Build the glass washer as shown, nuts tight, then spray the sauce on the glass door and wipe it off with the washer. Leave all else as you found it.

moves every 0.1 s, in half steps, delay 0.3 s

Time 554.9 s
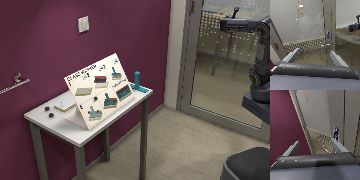C529 R788625747455507589589515543110e800618618 L669624716563507577574525438110e662601601

hold
B501503502
B503509508
B507519516
B510528524
B513537532
B515545539
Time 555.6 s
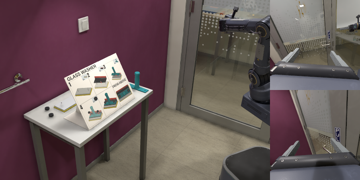C529 R785625748454507589588515545110e799618618 L666624714562507579575525439110e661601600

B517551544
B519557548
B520563553
B521566556
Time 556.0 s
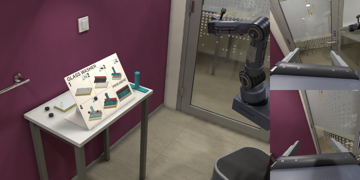C529 R755625750445507583583515553110e784618623 L640625705553507584581525447110e648601591

B521566556
B521568558
B520564555
B520561552
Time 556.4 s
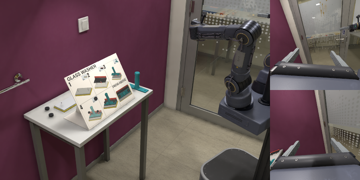C529 R709625748433507574574515566110e759618626 L603624685539507592588525460110e630601575

B519558550
B517551544
L506498501 B515545539
B512537532
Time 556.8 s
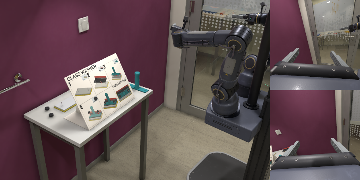C529 R662625738422507562562515577110e731618626 L568624659524507597594525475110e612601554

B510529525
B507519516
B504509508
hold
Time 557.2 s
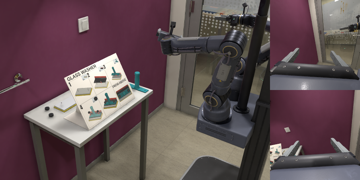C529 R635625728416507554554515583110e712618623 L549625640514507599596525484110e602601537

hold
hold
hold
hold
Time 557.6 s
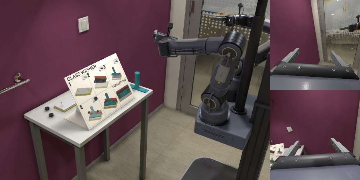C529 R627625725414507551552515584110e707618622 L544624634511507599596525487110e600601533

hold
R487510501501496494500 L488510518497496495487
R471520504503492486500 L474522537494490491460
R451534508505488477500 L459538561489484485500
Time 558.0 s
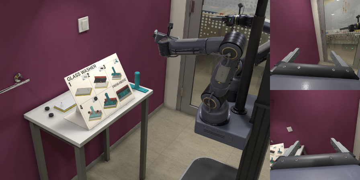C529 R628625724414507551552515584110e707618622 L544624634511507599596525487110e600601533

R441544508506486471500 L450548571488480481460
R435552507507482469500 L445556576486476479500
R437556507505480468500 L448560573484474480464
R440560506502478470500 L451566567482474480500
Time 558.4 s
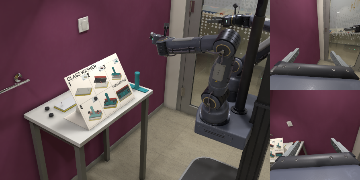C529 R620630725413516546547506588110e706615627 L538630643504512599598517494103e595600537

R442564504501476476500 L455570560482472480500
R443570500498472479500 L457574556481472482500
R445576499498470481500 L461576549481472484500
R447578497495470485500 L467576542481472484500
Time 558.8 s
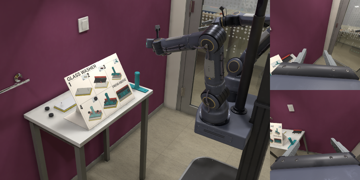C529 R607642727412535533534495594110e699607640 L527644658489524596599502511060e582599546

R450578494492468490500 L470576537481470486500
R458572493492468500500 L475576530480470488500
R463566492491470506500 L479578524478470487500
R469554491489472512500 L482576519478470487500
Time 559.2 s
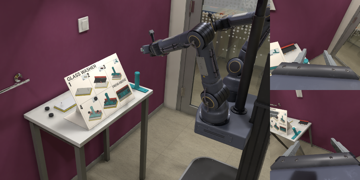C529 R596657727412546515514494599110e690601659 L520658668476538589596493529060e572600558

R475542491490474518500 L485574511478470489500e469516551
R484526497493478525500 L491574506477470491500e469518551
R489514502494484529500 L493574503479472492500e476518556
R496504507495488536500 L498572500477472491500
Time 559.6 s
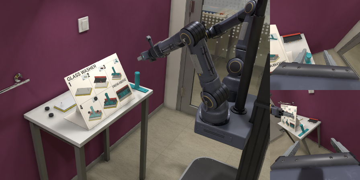C529 R588671726410543492491501600110e672599676 L514675674462554575586491550060e566602570

R500496508496490536500 L499568496477472491500
R503492507498492530500 L503556495481476494500
R503492505497496522500 L501540494486482497500
R502494500498498512500 L501520496494490499500
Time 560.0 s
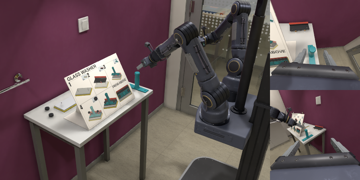C529 R585675727405520477477502597110e657603690 L513693675451569554571496570060e561606581

hold
hold
R501498496
hold
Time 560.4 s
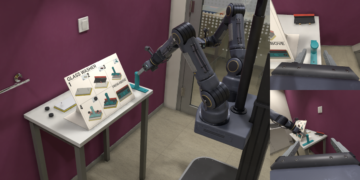C529 R585674728404507474474500597110e652607698 L513700675448574542563500578060e559609590

hold
hold
L501498496
R501496494 L501496494
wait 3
L496510501497498495500
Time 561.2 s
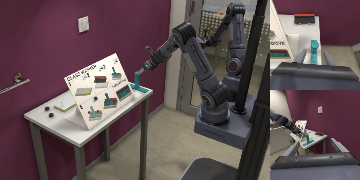C529 R585674727404507474474500597110e653607697 L513700674448574542563500578060e559609589

L491520506494494491500
L481534510489492485500
L479544512487490483500
L479548512487490483500
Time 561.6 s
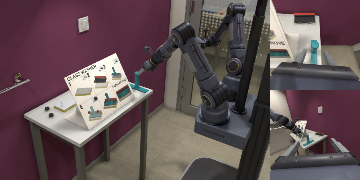C529 R585674727404507474474500597110e653607697 L512701674448575541562500578060e559609590

L483542513491492486493
L483536511494494491500
L484532507497496495490
L489524506
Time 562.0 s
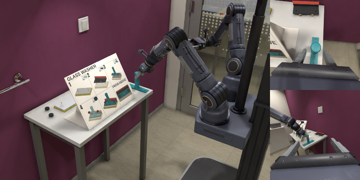C529 R585674727404507474474501597110e653607697 L508711678456585530556500583060e551617596

L491516502
hold
L498502498
hold
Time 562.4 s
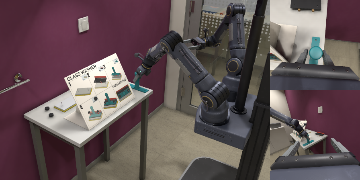C529 R585674727404507474474501597110e653607697 L505717680459587527554500584050e547623601

L500498498500500500460
L500498498500500500460
L500498498500500500460
L500498498500500500460
L500498498500500500469
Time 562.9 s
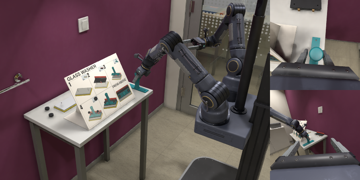C529 R585674727404507474474500597110e653607697 L504718680458587527554500584050e547624601

hold
hold
hold
hold
hold
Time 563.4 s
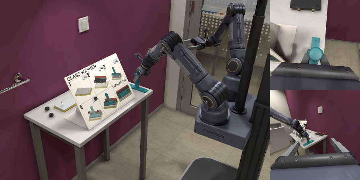C529 R585674727404507474474501597110e653607697 L504718680459587527554500584030e547624601

R500496498 L500494498
R500484498e496488501 L500484498e502486500
R501470496e496472501 L501470496e502470502
R501456496e498460500 L503456497e500458500
R500446498e503454495 L502446498e501454496
R500446498e503456495 L500446498e501456496
R501452496e500458498 L500452498e498458498
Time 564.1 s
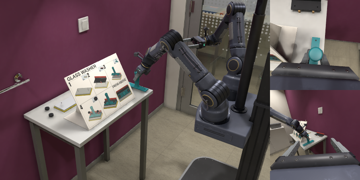C529 R585671727404507474474500597110e653604697 L504715680459587527554500584030e547621601

R501460496e497460503 L500460498e498460502
R500458498e499458504 L500458498e500458502
R500456498e500458502 L500456498e500458500
R501456496e498458502 L503456497e498458500
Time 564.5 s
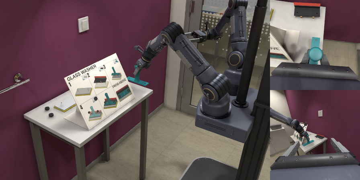C529 R585661727404507474474500597110e653594696 L504705680459587527554500584030e547611600

R501456496e498458502 L501456496e498458500
R501458496e495460503 L500458498e500458502
R500468498e492464509 L500468498e499464506
R500482498e492478509 L500482498e497478505
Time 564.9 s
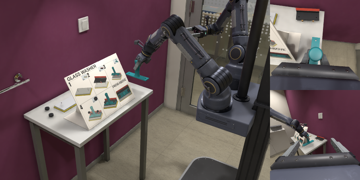C529 R585651727404507474474500597110e653585696 L504695680459587527554500584030e547602601

hold
hold
hold
hold
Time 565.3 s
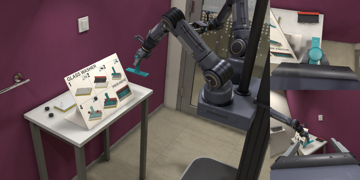C529 R585645727404507474474500596110e652578697 L504689680459587527554500584030e547594601

R503498497 L501494494502502502500
R515506497503498495500 L500486480503506507500
R531516500507496485496 L496472460502512511500
R549528502511492476500 L491456437503518517500
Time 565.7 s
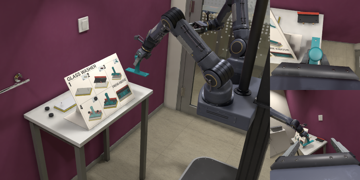C529 R585645727404507474474501597110e652578697 L504689680459587527554500584030e547594601

R563536503512490470494 L487446417503522523500
R571542503513490466500 L486442409505526526500
R571544505515490466500 L489440408505526526500
R569542504515490466500 L487442405505526526500
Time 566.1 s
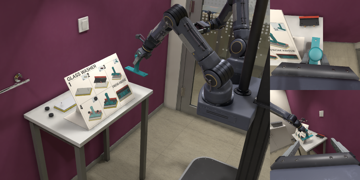C529 R591649728406518471471499596110e654577696 L503683673454583532561504579030e550588594

R570542507513490466500 L488444403503528523500
R571540505513490466496 L490454404502526519500
R573542505515488466493 L488462403501524515500
R572542507515488466500 L485474405498520508500
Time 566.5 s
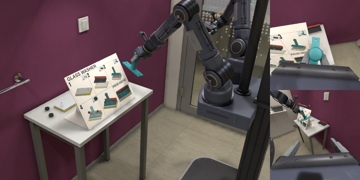C529 R606658729415543468463497593104e656576694 L500671653446572544573514566030e559577575

R570540507513490466500 L484486411498518502500
R558532506510492471500 L485500417495514495500
R542522505508494479500 L481512414492512490500
R522510503 L481524416489510483500
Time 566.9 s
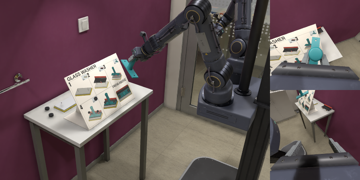C529 R621667731431565467455498589097e657575694 L497663633448566554582522553030e567573557

L480536412488506477500
L482546412486504470500
L480548410484504468500
L484540423487504473500
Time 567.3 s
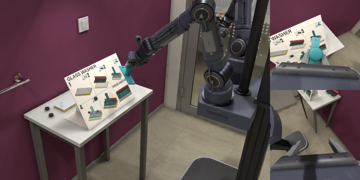C529 R630672733443576469451499587097e657575693 L493665615458572555588518543030e571571556

L489528445490502481500
L496514471494500491500
hold
hold
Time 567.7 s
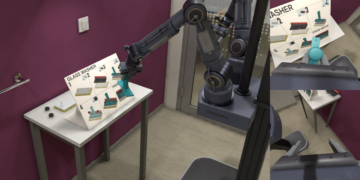C529 R630672732443576469451500587097e657575693 L489675598477584549592503539030e562575561

hold
hold
hold
L500498500
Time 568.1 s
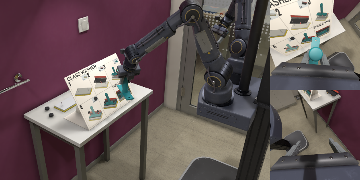C529 R630672732443576469451500587097e657575693 L488677594480587546592500539030e560576562

hold
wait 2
B502502502
B507509506
L500500498 B513518512
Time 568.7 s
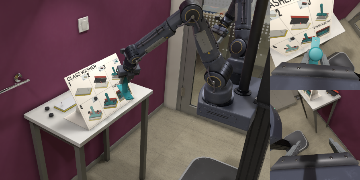C529 R630672732443576469451500587097e657575693 L488677594480587546592500539030e560576562

B520527518
L497502495 B526536524
B531543528
B535549532
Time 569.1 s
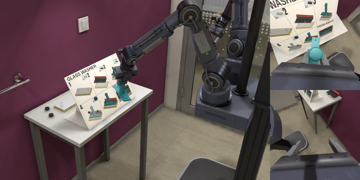C529 R621672730444576467449500586097e651575692 L483676589479587545591500541030e556576559

B538553535
B539555536
B539555536
B536551534
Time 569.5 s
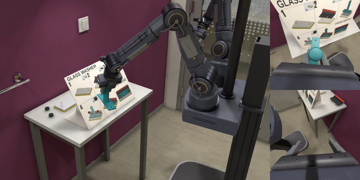C529 R589672719447576463442500581097e624575684 L463677566475587544587500549030e540576544

B534548532
B530542528
R502500498 B525534523
B520527519
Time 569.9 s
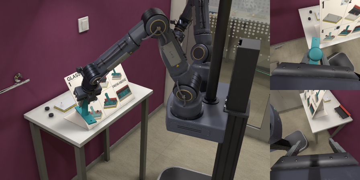C529 R555672704451576458435500576097e589575670 L444677540472587541582500557030e521576522

B514518512
B507508505
R505500505500500500500 B508501503
B518497506
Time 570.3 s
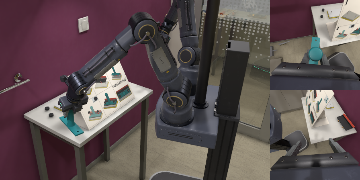C529 R529672689454576454429500570097e567575659 L430677517468586539578500563030e509576507

B532495511
B545494515
B555493518
B559492520
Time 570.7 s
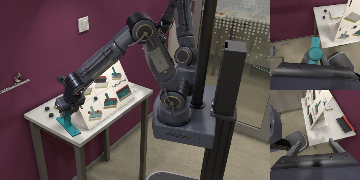C529 R522672690455576454428499569097e560575659 L427676516467586538576500564030e505576506

B560492521
B558493519
B553493517
B541494514
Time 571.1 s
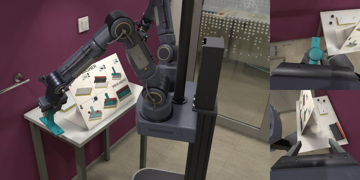C529 R492673696458577451424500565097e535575667 L407677517466587537573500568030e488576511

B528496510
B515498505
hold
hold
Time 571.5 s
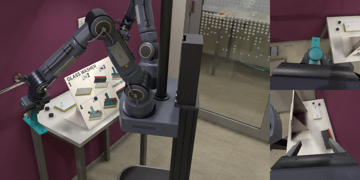C529 R467673700461577449421500561097e510575674 L390677518464587535570500572030e471576515

hold
hold
hold
hold
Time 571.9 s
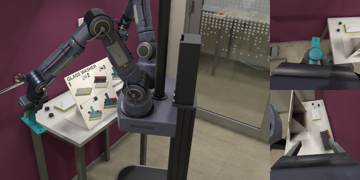C529 R466672700460576449421500561097e506575674 L390677517464586535569500572030e468576516

hold
R492516498502498500500
R480534498505496503497
R467556499509496504500
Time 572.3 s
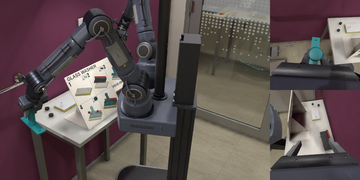C529 R465672700460577449421500561097e505575675 L389677517464587535569500572030e468576516

R461570500513494507500
R457576499513494507500
R457576499513494507500
R455576499515494507500
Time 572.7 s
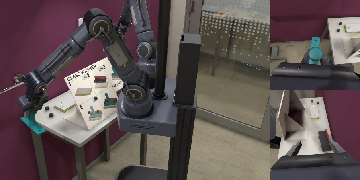C529 R460681700460578452419495559094e500578677 L389677517464586535569500572030e468576516

R455578499515494507500
R455576499513494505500
R457572499513494505500
R465558499511494504500
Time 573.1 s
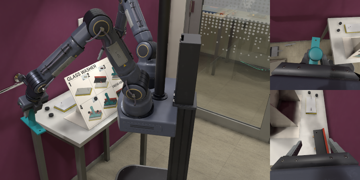C529 R451696700459580456417487554094e490585683 L389677517464586535569500572030e468576516

R476544499509496504500
R488520499
R498506500502500502500
R502498500
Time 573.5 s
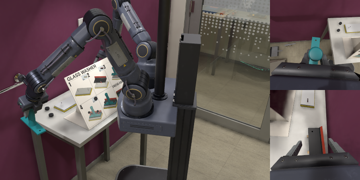C529 R442713700458583462415479548094e481595688 L389677518464587535569500572030e468576516

hold
hold
hold
hold
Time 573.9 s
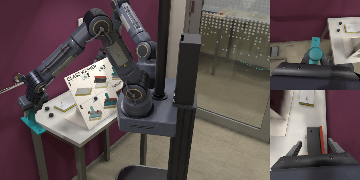C529 R440715700457583463415478547094e480597689 L389677517464586535569500572030e468576516

R502498500
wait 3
R497510495
R491522492
R488534489
R488540489500500500497
R490540492
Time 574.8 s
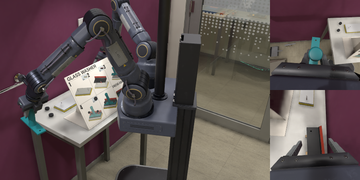C529 R440715700457583463415477547094e479597689 L389677517464586535569500572030e468576516

R492534498e476530505
R496526501e483524505
R498518500
R498508500
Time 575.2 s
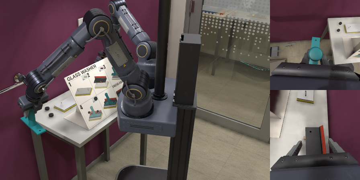C529 R437722698458583463415478547093e475603691 L389677517464587535569500572030e468576516

hold
R502498500
R502498500502500500460
R502498500502500500460
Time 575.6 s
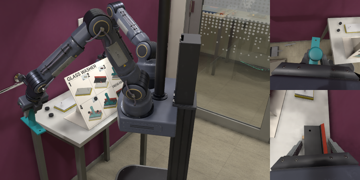C529 R436728698458583463415478547091e473607692 L389677517464587535569500572030e468576516

R502498498500500500460
hold
hold
hold
hold
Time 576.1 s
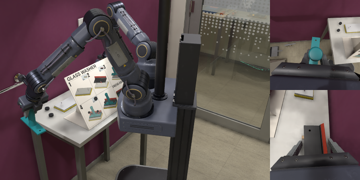C529 R436728698458583463415477547091e473607692 L389677517464586535569500572030e468576516

R500498500500500500460
R500498500500500500490
R502500498500500500490
R502498498500500500490
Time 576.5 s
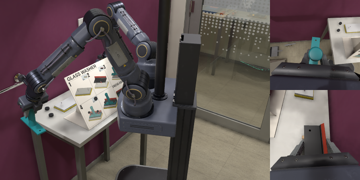C529 R436728698458583463415478547077e473607692 L389677517464587535569500572030e468576516

hold
hold
hold
hold
R504488499
